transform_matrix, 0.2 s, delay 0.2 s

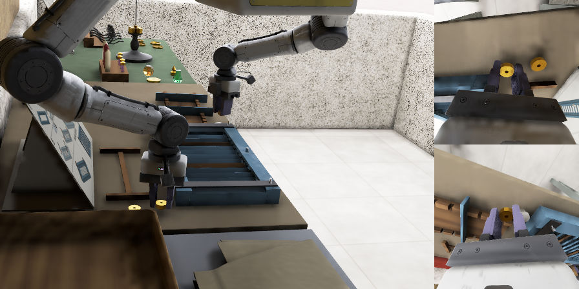R 500 -237 857, -1 0 -100, -98 -18 1, 24. L 51 208 832, 0 0 -100, 56 83 0, 24. Base. Camera -954 761 1412, 77 -53 -36, -53 -84 9
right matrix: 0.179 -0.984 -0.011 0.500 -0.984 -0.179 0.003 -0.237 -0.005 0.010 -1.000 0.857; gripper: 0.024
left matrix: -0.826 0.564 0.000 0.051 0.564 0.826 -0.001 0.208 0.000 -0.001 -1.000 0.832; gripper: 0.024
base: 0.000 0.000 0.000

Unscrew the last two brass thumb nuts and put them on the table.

right matrix: 0.191 -0.982 0.004 0.499 -0.982 -0.191 0.002 -0.236 -0.001 -0.005 -1.000 0.821; gripper: 0.036
left matrix: -0.830 0.557 0.000 0.051 0.557 0.830 0.000 0.208 0.000 0.000 -1.000 0.820; gripper: 0.034
